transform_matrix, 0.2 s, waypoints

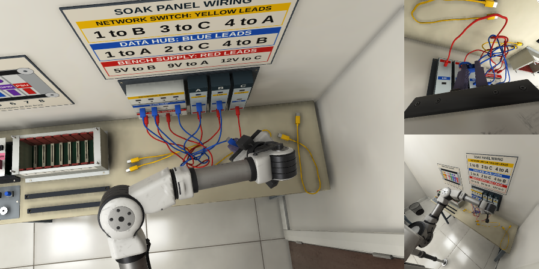R 684 -313 205, 46 27 -85, -52 86 -1, 15. Base. Camera 491 -165 1189, 24 -6 -97, -25 -97 0
matrix: -0.724 -0.515 0.459 0.684 -0.440 0.857 0.268 -0.313 -0.532 -0.008 -0.847 0.205; gripper: 0.015
base: 0.000 0.000 0.000

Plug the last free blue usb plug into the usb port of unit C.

matrix: -0.813 0.037 0.581 0.746 -0.001 0.998 -0.065 -0.349 -0.582 -0.053 -0.811 0.205; gripper: 0.000
